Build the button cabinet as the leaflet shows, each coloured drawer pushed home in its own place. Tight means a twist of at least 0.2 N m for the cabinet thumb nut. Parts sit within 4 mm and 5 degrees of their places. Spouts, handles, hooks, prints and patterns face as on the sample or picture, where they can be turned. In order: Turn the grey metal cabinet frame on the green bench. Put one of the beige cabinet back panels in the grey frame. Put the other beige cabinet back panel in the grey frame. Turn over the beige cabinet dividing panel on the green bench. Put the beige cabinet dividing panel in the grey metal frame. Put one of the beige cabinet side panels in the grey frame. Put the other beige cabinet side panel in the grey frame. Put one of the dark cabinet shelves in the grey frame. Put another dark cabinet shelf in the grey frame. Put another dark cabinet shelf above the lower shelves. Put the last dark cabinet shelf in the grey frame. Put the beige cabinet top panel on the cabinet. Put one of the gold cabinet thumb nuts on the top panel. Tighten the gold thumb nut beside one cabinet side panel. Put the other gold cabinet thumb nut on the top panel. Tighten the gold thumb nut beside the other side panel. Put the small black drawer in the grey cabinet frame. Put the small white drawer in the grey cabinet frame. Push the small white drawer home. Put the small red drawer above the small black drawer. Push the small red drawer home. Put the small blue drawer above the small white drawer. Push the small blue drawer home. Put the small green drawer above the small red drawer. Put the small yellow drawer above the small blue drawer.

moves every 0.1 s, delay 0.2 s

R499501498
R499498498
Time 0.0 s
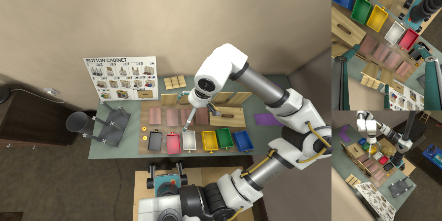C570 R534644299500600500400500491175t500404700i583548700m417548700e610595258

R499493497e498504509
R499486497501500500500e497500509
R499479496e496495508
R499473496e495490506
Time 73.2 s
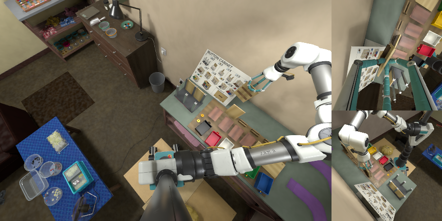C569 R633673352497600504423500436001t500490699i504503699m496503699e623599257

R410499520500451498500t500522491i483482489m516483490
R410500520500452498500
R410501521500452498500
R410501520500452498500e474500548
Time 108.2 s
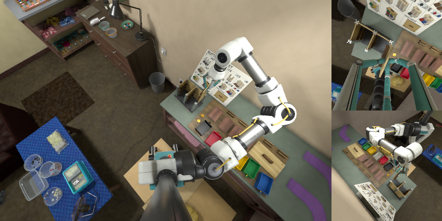C569 R569678353500600500565500424001t500490699i505503699m497504697e625635292

hold
hold
Rt499522491i484481490
hold
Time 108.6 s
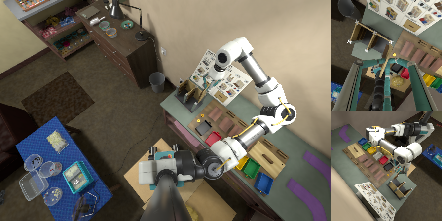C569 R569679354500600500565500424001t500490699i505502699m497504697e625635292

hold
R498501498501503500500
R498503498502507500500
R499505497503510500500
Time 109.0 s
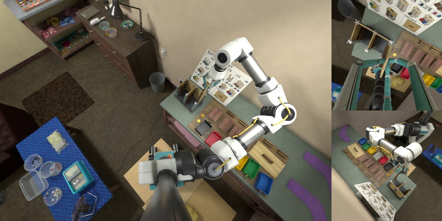C569 R569679354500600500565500424001t500490699i505502699m498504697e625635292

R499505497503512500500t499522491i483482490
R499504497503510500500
R498503498502508500500
hold
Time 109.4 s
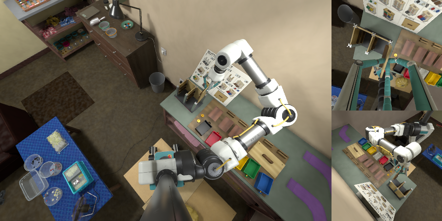C569 R569680353500600503557502418001t500490699i505502699m498504697e626636291

hold
hold
hold
hold
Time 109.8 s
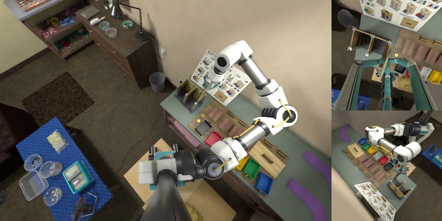C569 R568681353500600504552503415001t500490699i505502699m498504697e627636290

hold
Rt499522491i482483490
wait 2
R498501499501502500500
R498502498501504499500
R498503498501504499500
R498504498
R498504499
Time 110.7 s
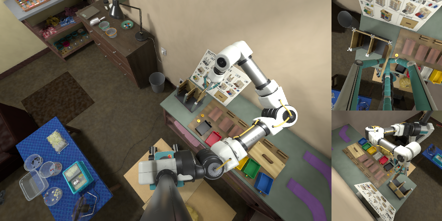C569 R568681353500600505550504414001t500490699i505503699m498504697e627636290

R499504499
R499504499
R499504498
R498504498
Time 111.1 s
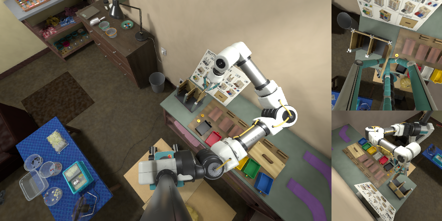C569 R568682354501600505549504413001t500490699i505503699m498504697e627637290

R498503498t499521491i481484490
R498502499
hold
hold
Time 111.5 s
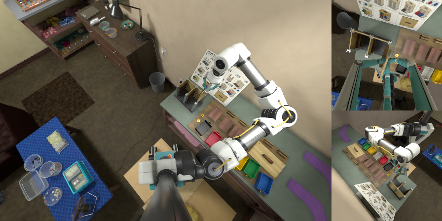C569 R568683353501600505549504413001t500491699i505503699m498505697e627637290

hold
R498507498
R498513498
R499521499
R499527499
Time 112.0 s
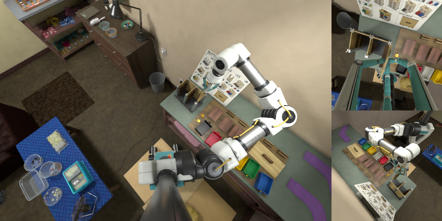C569 R568684354501600505549504413001t500491699i505503699m498505697e627637290

R498537499
R498548499
R499556498e507518492
R499559498e507517492
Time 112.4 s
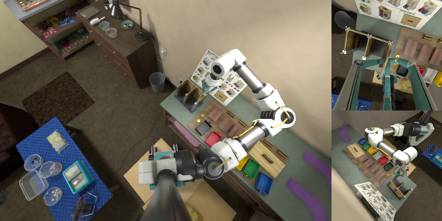C569 R568694354501600505549504413001t500491699i505503699m498505697e628640289

R499555498501500500500
R499549498
R499538498i481485489
R498526499
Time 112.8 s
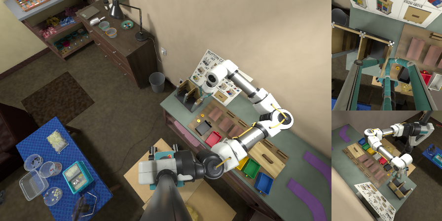C569 R568712354501600505549504413001t500491699i505503699m498505697e630645288

R498517499
R498512499
hold
hold
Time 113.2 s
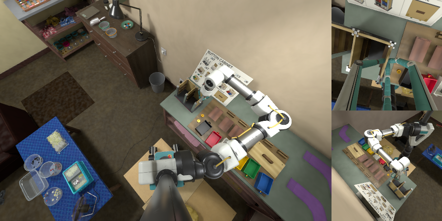C569 R568720354501600505549504413001t500491699i505503699m498505697e631648287

hold
Rt500516494i485489493m512490494
Rt500505498i495496498m504497498
Rt500499500i501500500m499500500
Rt500499500i501500500m499500500
Rt500499500i501501500m498500500
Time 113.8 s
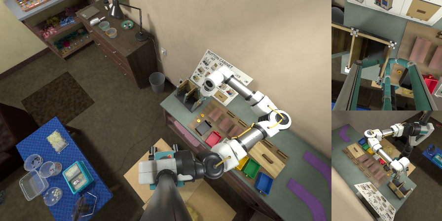C569 R568721354501600506549504413002t500490699i506503699m498505697e631649288

Rt500498500i501501500m498501500
Rt500495500i505503500m494502501
Rt500489500i511506500m486505502
Rt500492500
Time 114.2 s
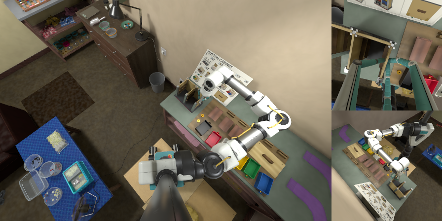C569 R568722354501600506549504413008t500487699i508505700m495507697e631649287

hold
hold
Rm499500500
Rm499500500
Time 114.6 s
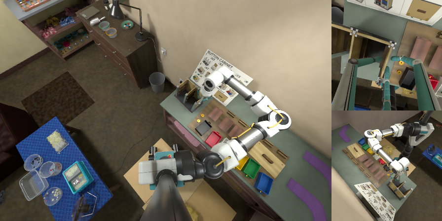C569 R568722354501600506549504413030t500478699i519511700m482511699e631649287

hold
R499499498
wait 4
R498495499
R498489499
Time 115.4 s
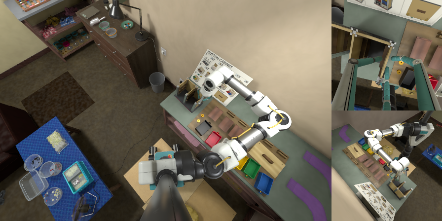C569 R568721354501600506549504413031t500478699i519511700m481511699e631649287

R498477499
R499469499
R499468498
R498472498
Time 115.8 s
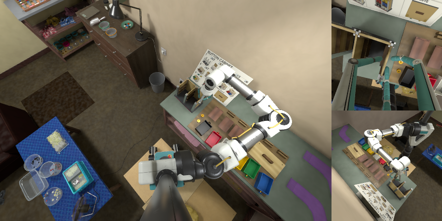C569 R568717354501600506549504413031t500478699i519511700m481511699e631648287

R498480499
R498488499
R498493499
R499497498
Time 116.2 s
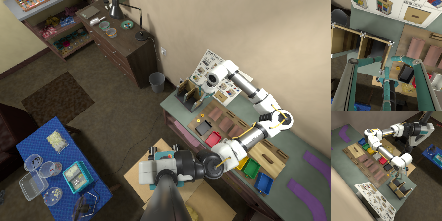C569 R568708354501600506549504413031t500478699i519511700m481511699e630646288

hold
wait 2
B500500499
B501503493
B503507480
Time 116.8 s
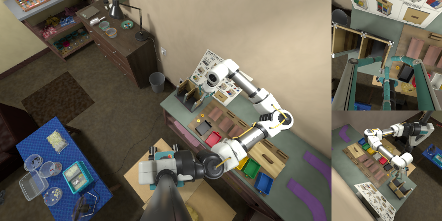C569 R568707354501600506549504413031t500478699i519511700m481511699e630645288

B505512466
B507516453
B509520442
B510523434
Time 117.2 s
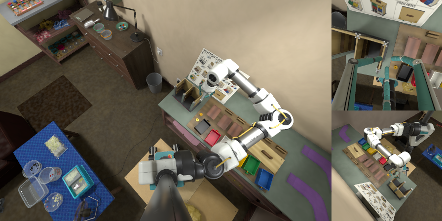C569 R568708353501600505549504413031t500478699i519511700m481511699e629645287

B511524430
B511524428
R502500497500500500500 B511523430
B510521433
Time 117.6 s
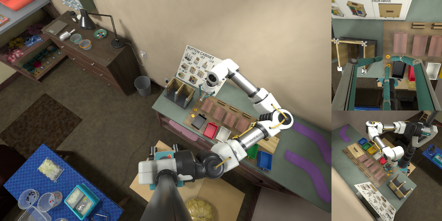C570 R568707353501600505549504413031t500478699i519511700m481511699e631645287

B509519440
B508517449
B506514461
B504509475
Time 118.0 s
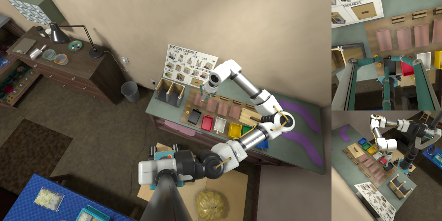C570 R572707352501600506549504413031t500478699i519511700m481511699e635645284

B502504489
R500500499
hold
hold
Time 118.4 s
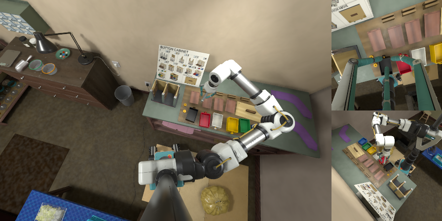C570 R572707352501600505549504413031t500478699i519511700m481511699e636645283

hold
hold
R498504504499503500500
R499510511499506500500
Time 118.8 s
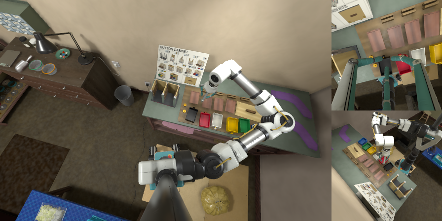C570 R572707351501600505549504413031t500478699i519511700m481511699e635645283

R499521524497513501500
R499531536495519502500
R498541548493526502500
R498547557492530502500
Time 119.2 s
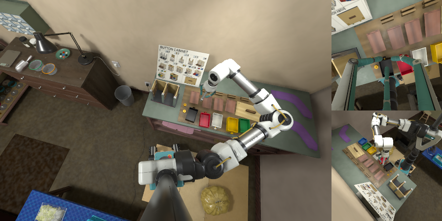C570 R572709354501600504545503411031t500478699i519511700m481511699e633646286

R498551561492532500500
R499552562492532500500
R498551560492532499500
R498549555493529498500
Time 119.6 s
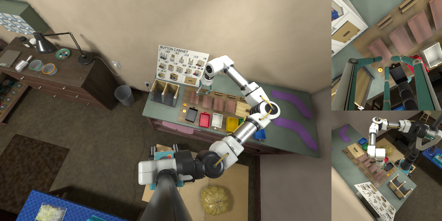C570 R571723371499600494515495401031t500478699i519511700m481511699e624649299

R499544541495522498500
R499537525497514498500
R499526511499508499500
R499517503
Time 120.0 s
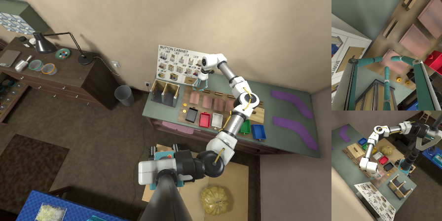C570 R571739388497599485483485403031t500478699i519511700m481511699e609656314

R499509500
hold
hold
hold
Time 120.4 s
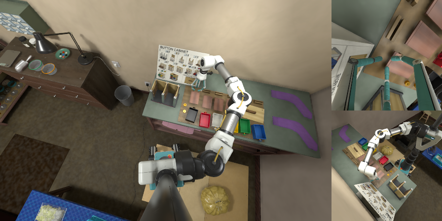C570 R571746392496599484476484404031t500478699i519511700m481511699e605659316

hold
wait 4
Rt500511499i511507500m487507501
Ri514508502m485508502
Rt500511499i514508502m485508502
